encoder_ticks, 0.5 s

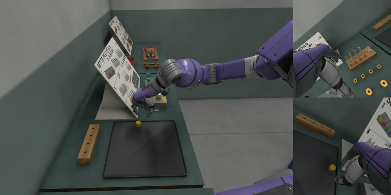R joints 70 50 -35 116 33 -92 56, 546 -263 62, 1 0 -100, 95 -30 1, 21, tips 15 22 124, 15 72 125, 7 43 74, -10 40 66. L joints 132 76 -74 137 78 -88 60, 429 238 233, 0 0 -100, -100 0 0, 96, tips 15 12 123, 21 -106 124, 4 -106 125, -13 -107 122. Torso joints 351. Base. Camera 528 326 516, 0 -84 -54, -100 1 -1
2850,2617,1649,3363,2424,1000,2683,21,15,22,124,15,72,125,7,43,74,-10,40,66,3548,2909,1209,3602,2938,1047,2733,96,15,12,123,21,-106,124,4,-106,125,-13,-107,122,351,0,0,2048

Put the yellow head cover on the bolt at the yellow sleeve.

2861,2569,1623,3301,2384,1014,2686,21,15,23,124,15,72,125,7,44,73,-10,40,65,3548,2909,1209,3602,2938,1049,2732,96,15,12,123,21,-106,124,4,-106,125,-13,-107,122,351,0,0,2048
